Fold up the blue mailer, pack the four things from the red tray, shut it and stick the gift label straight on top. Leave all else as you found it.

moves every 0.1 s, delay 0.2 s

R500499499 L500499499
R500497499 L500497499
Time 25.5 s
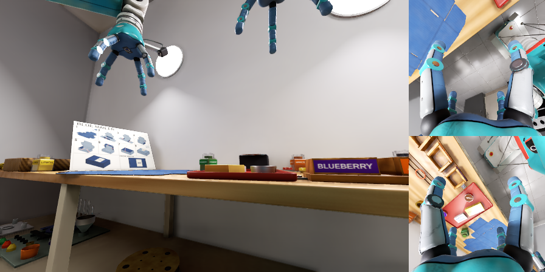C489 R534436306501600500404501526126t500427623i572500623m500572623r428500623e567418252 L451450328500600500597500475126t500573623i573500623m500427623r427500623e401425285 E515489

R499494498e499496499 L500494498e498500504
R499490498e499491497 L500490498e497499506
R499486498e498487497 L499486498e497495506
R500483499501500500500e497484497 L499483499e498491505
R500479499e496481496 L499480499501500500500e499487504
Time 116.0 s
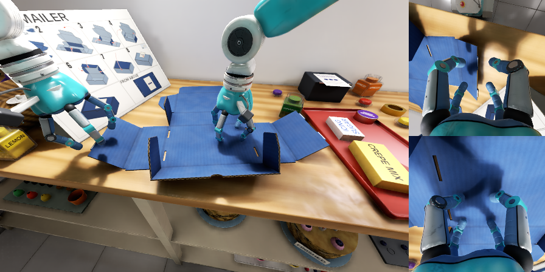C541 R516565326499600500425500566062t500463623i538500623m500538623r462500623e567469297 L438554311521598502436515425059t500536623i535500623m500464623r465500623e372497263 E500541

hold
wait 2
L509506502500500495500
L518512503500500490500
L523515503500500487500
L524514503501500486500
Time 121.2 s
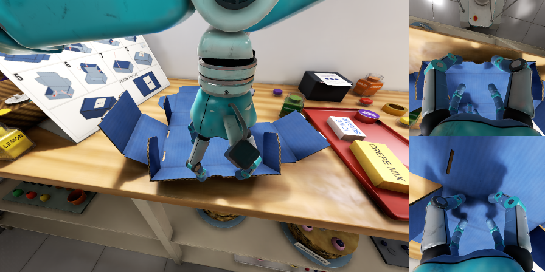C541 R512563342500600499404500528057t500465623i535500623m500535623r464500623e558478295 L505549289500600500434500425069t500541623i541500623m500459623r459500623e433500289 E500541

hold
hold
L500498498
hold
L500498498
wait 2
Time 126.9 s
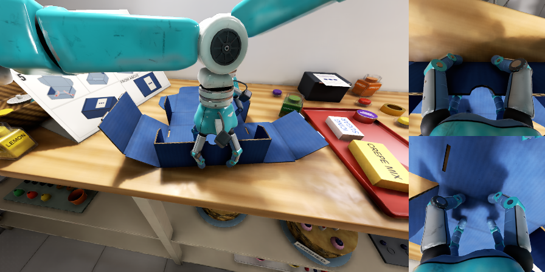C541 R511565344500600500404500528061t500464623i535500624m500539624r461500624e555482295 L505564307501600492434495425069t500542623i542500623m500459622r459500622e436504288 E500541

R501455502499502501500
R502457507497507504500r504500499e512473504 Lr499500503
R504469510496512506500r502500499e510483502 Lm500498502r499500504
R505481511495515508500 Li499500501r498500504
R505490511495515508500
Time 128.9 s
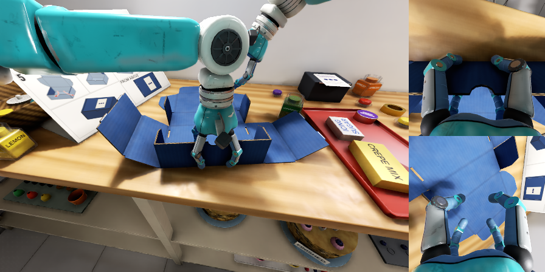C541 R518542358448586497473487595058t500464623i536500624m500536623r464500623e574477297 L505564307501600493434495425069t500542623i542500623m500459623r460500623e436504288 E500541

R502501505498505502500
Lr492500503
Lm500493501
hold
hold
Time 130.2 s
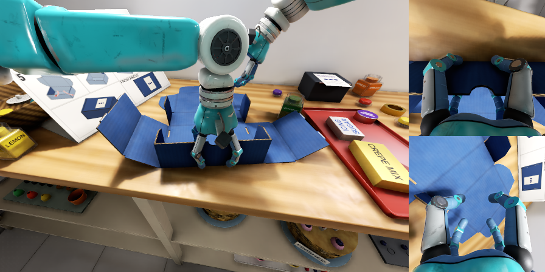C541 R519542361445583500483489598058t500464623i536500624m500536623r464500623e574480296 L505564307501600493434495425069t500541623i541500623m500459623r459500623e436504288 E500541

R500504502 Lr489500503
R500514502 Li499500501
R499524502 Lt500499500
R499530501 Lm500490501r488500503
R499528499500501500500
R500520494500502501500
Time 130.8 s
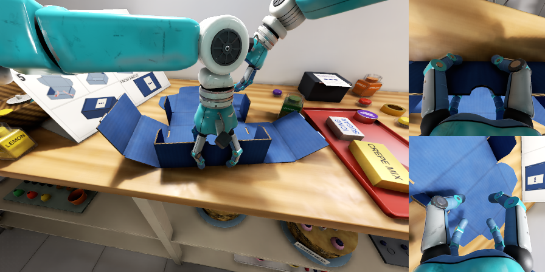C541 R518547361444583500483489598058t500464623i536500624m500536623r464500623e571483296 L505564307501600493434495425069t500542624i542500623m500459623r459500623e436504288 E500541

R501508490501504502500 Lr487500503
R503495489501508504500 Lt500499499
R503485490500512507500e545484496 Lm500489501
R503483489500512510500e541485494 Li499500499
R502484486499510511500 Lr486500503
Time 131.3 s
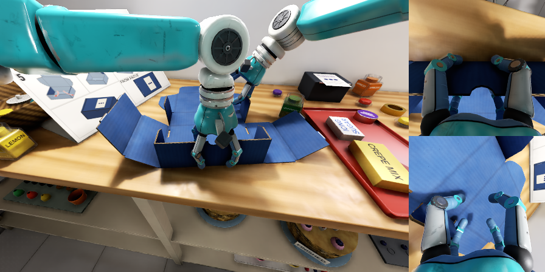C541 R518554356442581505490487599058t500464623i536500624m500536623r464500623e581486294 L505564307501600493434495425069t500542624i542500624m500459623r459500623e436504288 E500541

R504487483498505513500
R504489480497501515500
R505493479497498514500 Lm500488501r485500502
R504496479499495513500
R504499478501493511500r495500501
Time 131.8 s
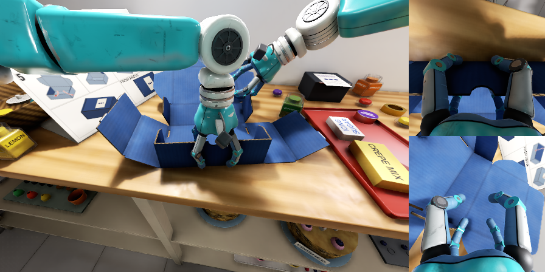C541 R520544349427567515507486599058t500464623i536500624m500536623r467500623e600483289 L505564307500600493434495425069t500541623i541500623m500459623r459500623e436504288 E500541

R504501477503492509500r494500501 Lt500500501
R503503478506491508500r492500502 Lr484500502
R503505480508489506500r490500502 Lm500487501
R503506481509488505500 Li499500501
R503507483510487505500r489500501
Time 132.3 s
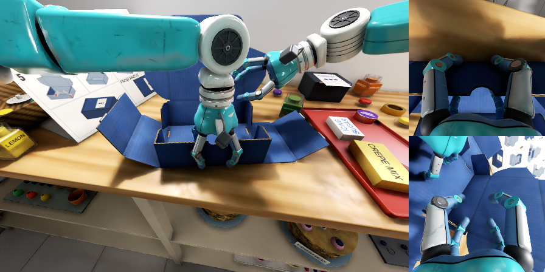C541 R521541338415552508497480598058t500464623i536500624m500536623r470500622e611492281 L505564307501600493434495425069t500542623i541500623m500459623r459500623e436504288 E500541

R503508485511487505500r489500501e503514491 Lr483500502
R502509487512488504500r488500501 Lt500500499m500487501
R502510488512489503500r488500500
R502510489512489504500r487500500 Lr483500502
R503511490513490504500r487500500
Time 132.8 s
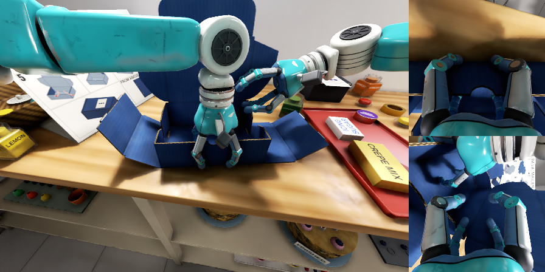C541 R523542329410544499479458588058t500464623i536500624m500536623r468500623e614498276 L505564307501600493434495425070t500542624i541500624m500458623r459500623e436504288 E500541

R503511492514491504500r487500500 Lr482500502
R503511494513491504500 Li500500499
R502510497509492504500r487500501
R501509500504496503500r487500501
hold
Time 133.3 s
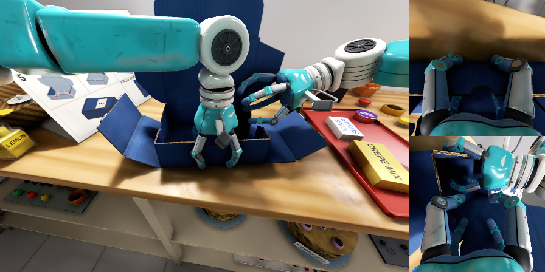C541 R524544323408540494468435569058t500464623i536500624m500536623r466500623e615505271 L505564307501600493434495425070t500542623i541500624m500458623r459500623e436504289 E500541

Rr486500501 Lr482500502
Rr487500500 Lt500500501
R501508502r487500500 Lr481500502
R501510502r487500500
R501511502 Lr481500501
R501512502 Lm500489501
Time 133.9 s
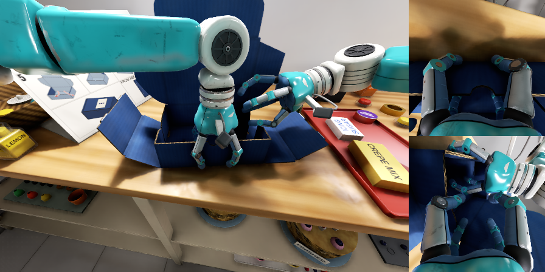C541 R524544322408538494467430564058t500464623i536500624m500536623r465500623e615506270 L505564307501600493434495425071t500542624i542500623m500458623r459500623e436504289 E500541

R501512502r485500501 Li500500501
Rr484500501 Lr481500501
Rr483500501 Lm500490501
Rr482500501 Lt500499499
hold
R501512501497499500500r481500501
R501513501499499500500r481500501 Lm500491501r480500501
R501513501501500500500r480500501
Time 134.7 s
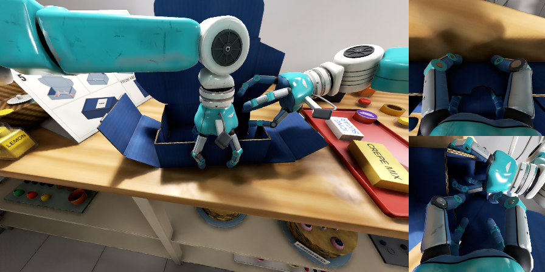C541 R524545323408538494467430563058t500464623i536500624m500536623r467500623e615507270 L505564307501600493434496425071t500541623i542500624m500457623r459500623e436504289 E500541

hold
Rt500497500r480500500 Li499500499
Rt500496500 Lm500492501
hold
Rt500495500 Lt500500501
Rt500494500r480500499
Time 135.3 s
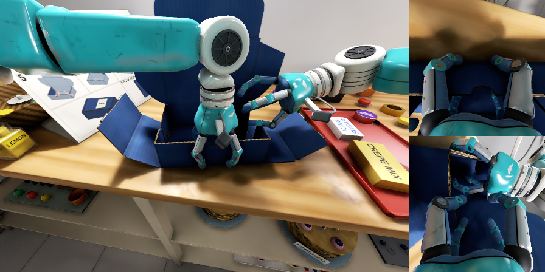C541 R524545322408538495467427560055t500467623i536500624m500536623r466500624e615507270 L505564307501600493434496425071t500541623i541500623m500457623r458500623e436504289 E500541

L497514502
R501513503t500493501 L496510500m500493501
Rr479500499 L495505498497500500500
Rt500493501 L494500496i500500501
Rt500493501r477500500 L494494496m500499500
L497484496498500499500m500505499r492500499
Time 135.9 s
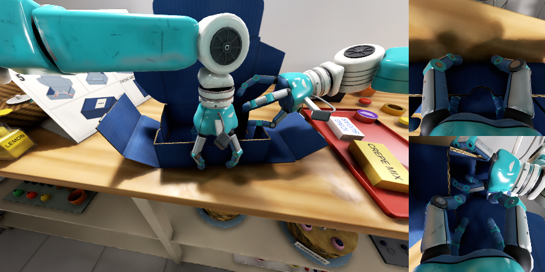C541 R523545322408538495467428561057t500465623i536500624m500536623r467500623e615507269 L504563306500600493434495425076t500541624i541500623m500452624r452500624e435504288 E500541

R503512500r476500500 L499473497500500500500m500507499r511500500
L498462499502500500500r517500499
Rt500494501r475500500 L495453500503500500500r516500499
Rr475500499 L487453502502500500500
Rr475500499 L476460504502500499500m500501500
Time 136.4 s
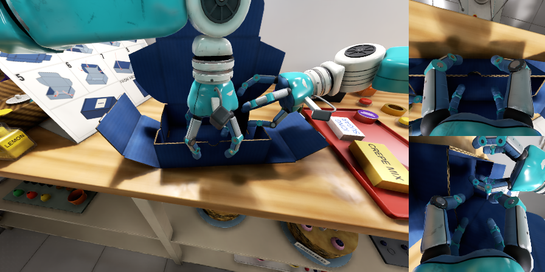C541 R523545322408538495467428561058t500464623i536500624m500536623r467500623e615507269 L502550303501600494434496425071t500541624i541500624m500457623r452500624e432500290 E500541

Rr475500499 L461475508r502500500
Rr474500499 L451489510500500498500
L448496511
L448497511500500498500
Rt500496500 L448497511500500497500
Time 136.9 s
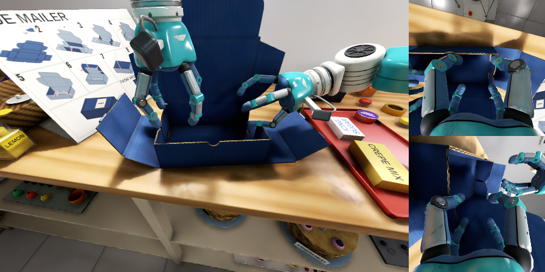C541 R523545322408538495467428561059t500463624i536500624m500536623r466500623e615507269 L483535306504600497434500425070t500541624i541500624m500458623r458500623e415493291 E500541

Rr473500498 L447498510500500495500e449494478
L448500507500500491500
L452502503500500487500
Rr473500498 L458504501501500486500
Rr473500498 L466505500501500487500
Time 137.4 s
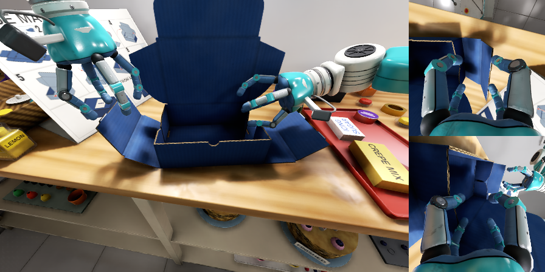C541 R523545322408538495467428561059t500464623i536500624m500536623r466500623e615507269 L455534311515599497434508425070t500541624i541500624m500458623r458500623e387491280 E500541

Rr473500498 L476504500501500489500
L486502501500500493500
L494501501500500497500
R503513501t500496500r473500498
hold
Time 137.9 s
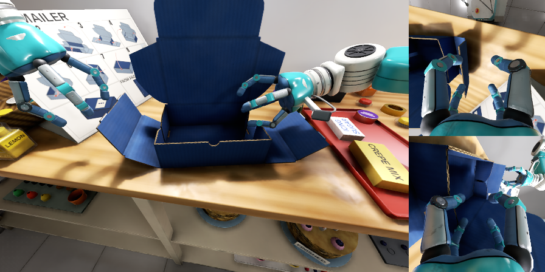C541 R523545322408538495467428560058t500464623i536500624m500536623r465500623e615507269 L441536310534594499437522425070t500541624i541500624m500458623r458500623e369492263 E500541

R503512501
Rr472500498
hold
L501500503
L501501504
hold
Rt500496501
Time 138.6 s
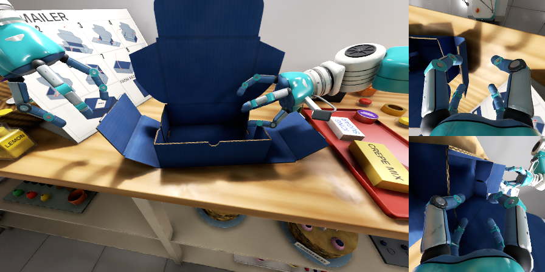C541 R523544322408538495467428560059t500464623i536500624m500536623r465500623e615507269 L441536310535594499437522425070t500541624i541500624m500458623r458500623e369492263 E500541

L501499501
hold
L500503502500500499500t500495500i495500500m500505500r505500500
Rt500497500 L497513505501500495500
L498521508502499493500t500494500i494500500m500505500r505500500
L503524508502499493500t500494500i494500500m500505500r505500500
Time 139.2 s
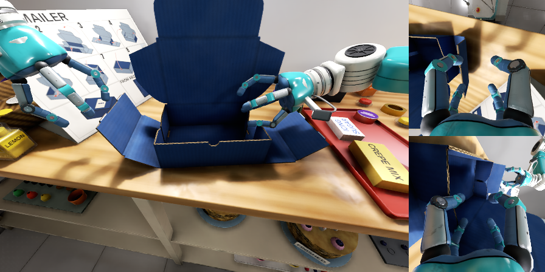C541 R523544322408538495467428561059t500464623i536500624m500536623r465500623e615507269 L441537311536593499438524425066t500539624i540500624m500460623r460500623e369493263 E500541

L510523507501500493500t500494500i494500500m500505500r505500500
L513522507501500493500t500493500i494500500m500505500r505500500
Rt500497500 L515519507501500494500t500493500i494500500m500505500r505500500
L516513506500500494500t500493500i494500500m500505500r505500500
L517505505500500493500t500493500i494500500m500505500r505500500
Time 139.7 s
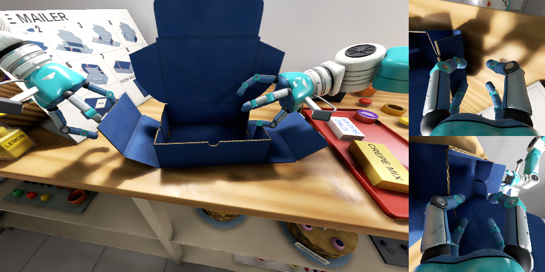C541 R523544322408538495467428560059t500464623i536500624m500536623r465500623e615507269 L445550315548587502442534426050t500530624i531500624m500467623r467500623e371501259 E500541

L517498504501499493500t500493500i494500500m500505500r505500500
L517493503500499494500t500494500i494500500m500505500r505500500
L518491502500500495500t500494500i494500500m500505500r505500500
Rt500497501 L518491502500500495500t500494499i494500499m500505500r505500500
Rr472500499 L518491502500500496500t500494499i494500499m500505500r505500500
